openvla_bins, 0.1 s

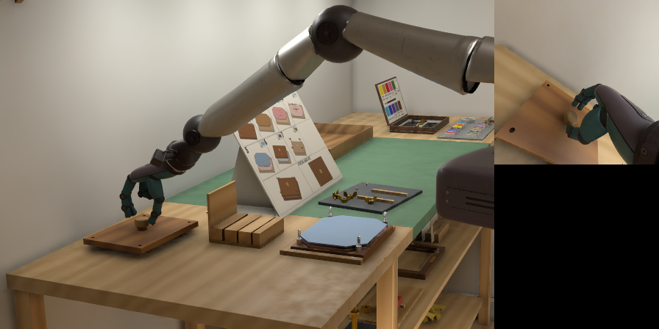R -222 105 1615, -14 94 31, -85 -28 44, 40, tips 14 19 124, 24 74 125, 6 74 125, -10 40 66, -22 39 59. Base. Camera 505, -4 -98 -22

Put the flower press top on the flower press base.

128 129 128 128 128 128 106 128 128 128 128 128 128 128 128 128 128 128 128 128 128 128 128 128 128
